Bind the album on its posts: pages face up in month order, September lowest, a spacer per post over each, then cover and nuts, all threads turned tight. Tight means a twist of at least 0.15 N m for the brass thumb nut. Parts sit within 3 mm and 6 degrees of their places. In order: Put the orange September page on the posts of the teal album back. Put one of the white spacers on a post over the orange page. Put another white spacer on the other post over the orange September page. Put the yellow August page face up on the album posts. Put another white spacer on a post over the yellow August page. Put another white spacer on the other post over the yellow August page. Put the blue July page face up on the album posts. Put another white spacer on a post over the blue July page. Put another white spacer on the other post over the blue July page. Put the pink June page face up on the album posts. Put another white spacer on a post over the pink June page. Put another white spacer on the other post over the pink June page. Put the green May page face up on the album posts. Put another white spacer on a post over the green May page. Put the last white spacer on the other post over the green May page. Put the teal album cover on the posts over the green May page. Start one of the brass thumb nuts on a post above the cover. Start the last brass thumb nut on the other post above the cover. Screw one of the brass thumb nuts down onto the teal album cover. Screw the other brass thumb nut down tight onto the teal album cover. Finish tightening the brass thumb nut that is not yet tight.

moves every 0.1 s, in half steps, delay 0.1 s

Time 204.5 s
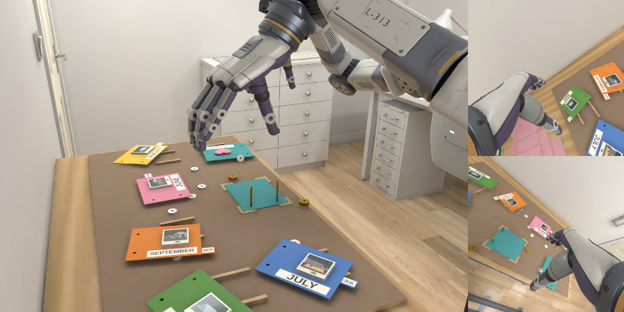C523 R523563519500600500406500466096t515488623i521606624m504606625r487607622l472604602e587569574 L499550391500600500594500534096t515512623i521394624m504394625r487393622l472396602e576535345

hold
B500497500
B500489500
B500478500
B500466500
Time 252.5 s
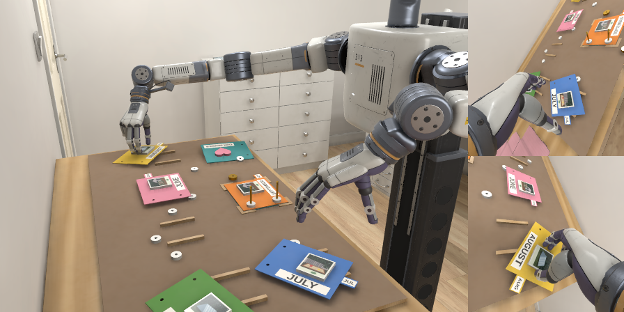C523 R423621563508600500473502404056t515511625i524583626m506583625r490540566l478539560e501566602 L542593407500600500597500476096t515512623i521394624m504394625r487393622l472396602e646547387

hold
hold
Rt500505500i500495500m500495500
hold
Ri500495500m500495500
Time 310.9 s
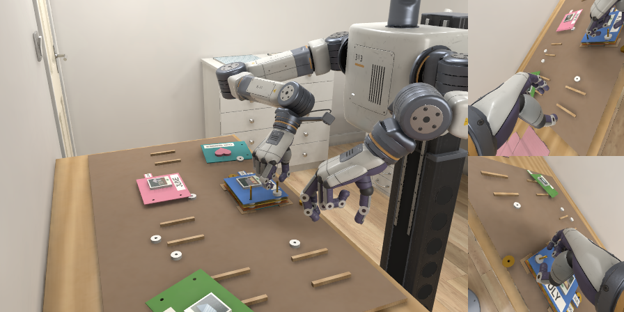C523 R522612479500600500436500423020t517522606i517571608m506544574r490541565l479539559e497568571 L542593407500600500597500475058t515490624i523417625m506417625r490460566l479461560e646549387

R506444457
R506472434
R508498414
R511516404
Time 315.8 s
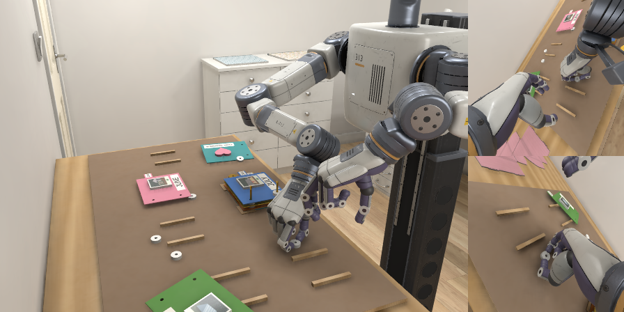C523 R528628434499600500436500423007t518531606i518562608m507544565r491540558l479541553e512578531 L542593407500600500597500475058t515490624i523417625m506417625r490460566l479461560e646549387

R489456522t499502499r499502499l500501499
R477454544
R464454564m500500501
R456460579r500501501e457478578
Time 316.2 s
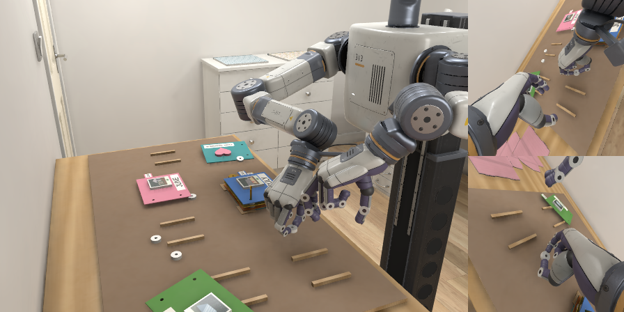C523 R524619440499600500436499423007t517531606i518562608m507545563r490542557l478542552e506574538 L542593407500600500597500475058t515490624i523417625m506417625r490460566l479461560e646549387

R452464584l501499501e459478587
R452468584t500501499r500500501e466482589
R454470583e473484588
R457474578e477480587
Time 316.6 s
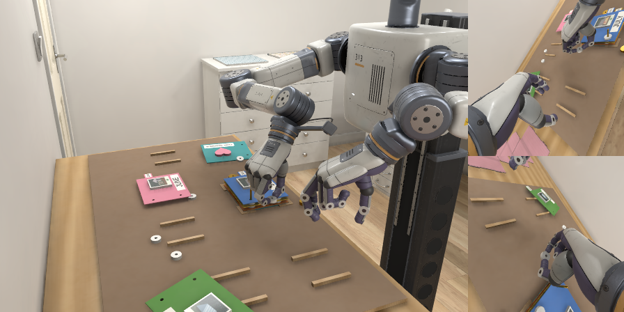C523 R515611458499600500436499423007t517531607i518562608m507545564r490542558l479541552e499570557 L542593407500600500597500475058t515490624i523417625m506417625r490460566l479461560e646549387

R461480572
R467492557
R477506539
R489518519
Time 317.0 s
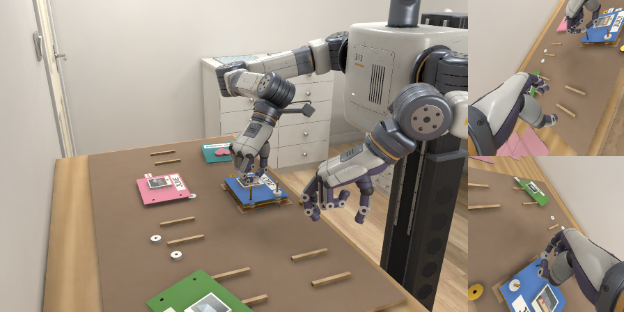C523 R507608472499600500436499423008t518531607i518562608m507545564r490542558l479541553e497569571 L542593407500600500597500475058t515490624i523417625m506417625r490460566l479461560e646549387

R498524507
R500518500
hold
hold
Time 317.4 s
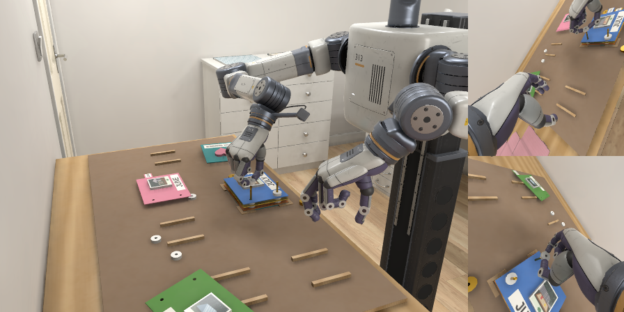C523 R506612473500600500436500423008t518531607i518562608m507545564r490542558l479541553e497570572 L542593407500600500597500475058t515490624i523417625m506417625r490460566l479461560e646549387

hold
hold
R501504502
R501508502
R501512502
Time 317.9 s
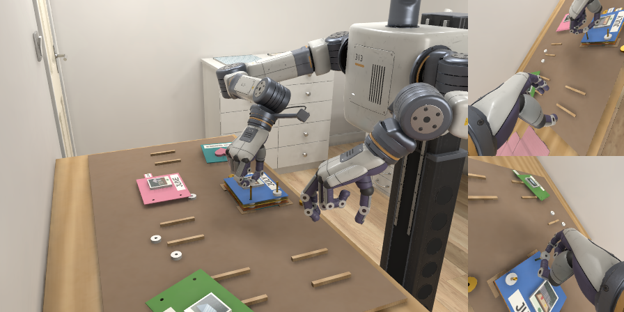C523 R506613474499600500436500423008t518531607i518562608m507545564r490542558l479541553e497571572 L542593407500600500597500475058t515490624i523417625m506417625r490460566l479461560e646549387

R500514500
R500518500
R500524500
R500530500
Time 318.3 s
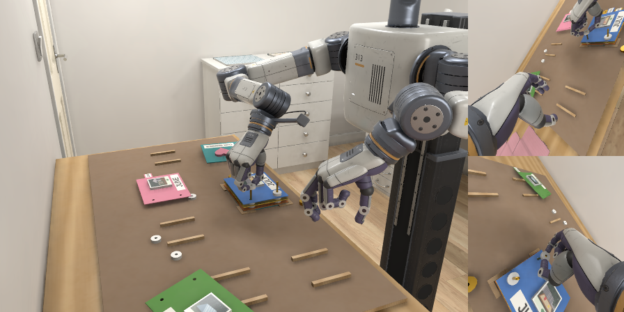C523 R506616474500600500436500423008t518531606i518562608m507545564r490542558l479541553e498573573 L542593407500600500597500475058t515490624i523417625m506417625r490460566l479461560e646549387

R500534500
R500532500
R500522500
hold
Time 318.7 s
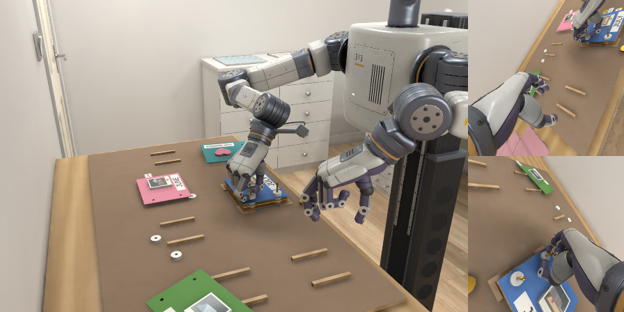C523 R506623474500600500436500423007t518531606i518562608m507545564r490542558l479541553e499577573 L542593407500600500597500475058t515490624i523417625m506417625r490460566l479461560e646549387

hold
R500500500
hold
Ri500497498m500500501
Rt500501500i500499500m500500501
Rt500499500i500501500m500500499
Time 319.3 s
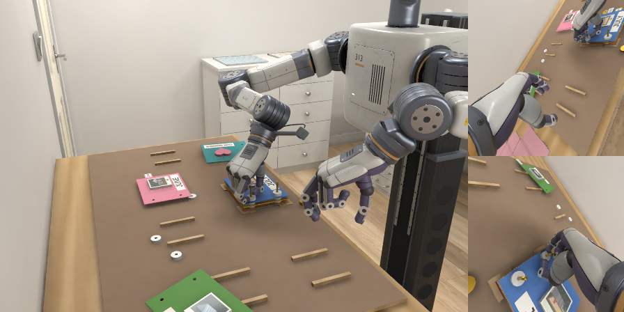C523 R506623474500600500436500423008t518531607i518562608m506545565r490542558l479541553e499577573 L542593407500600500597500475058t515490624i523417625m506417625r490460566l479461560e646549387

Rt500496500i500503500m500500499
Rt500494500i500505500
Rt499494500i499506500m500499505r500500502l500499502
Rt499498500i499504500m500500506r500500504
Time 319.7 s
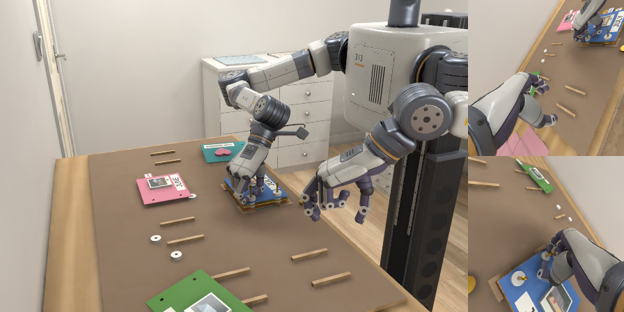C523 R506623474500600500436500423015t518526607i518566608m507545564r490542558l479541553e499577573 L542593407500600500597500475058t515490624i523417625m506417625r490460566l479461560e646549387

Rm500500506l500499505
Rm500500505r500500503
Rm500499504l501499504
Rr500500502l500500502
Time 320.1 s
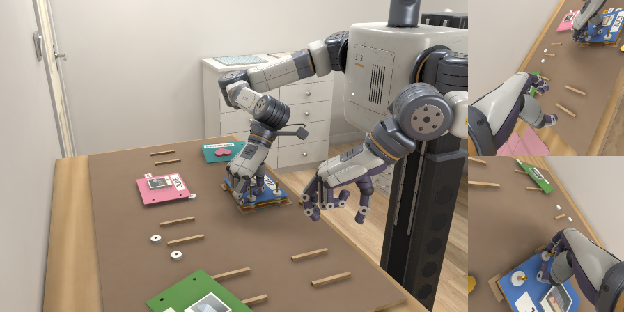C523 R506623474499600500436500423017t517525607i517569608m507544572r490542562l478539558e499577573 L542593407500600500597500475058t515490624i523417625m506417625r490460566l479461560e646549387

Rr500500502
Rl500500501
R500498500t500498500i500502500r500499501
R500480500r500499501
R500460500e492474499
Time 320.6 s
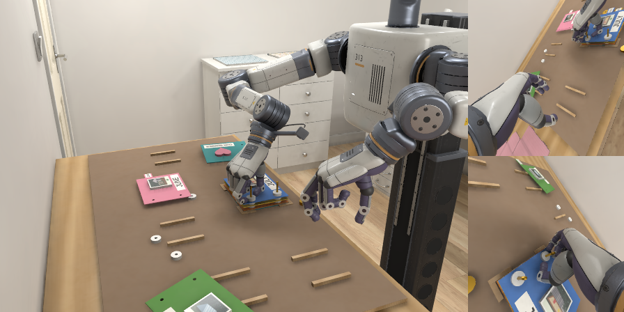C523 R506622474500600500436500423018t517524607i517570608m507543574r490541565l478539560e499576573 L542593407500600500597500475058t515490624i523417625m506417625r490460566l479461560e646549387

R500444500r500499501e489464496
R500436500e489462496
R500446500
R500460500
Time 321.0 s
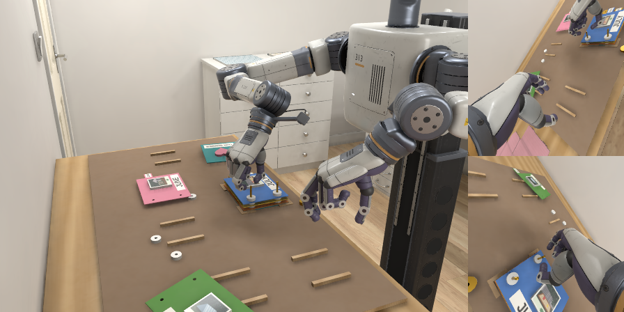C523 R506609474499600500436499423019t517523607i517571608m507543574r490540566l478539560e497569572 L542593407500600500597500475058t515490624i523417625m506417625r490460566l479461560e646549387

R500480500
hold
hold
hold
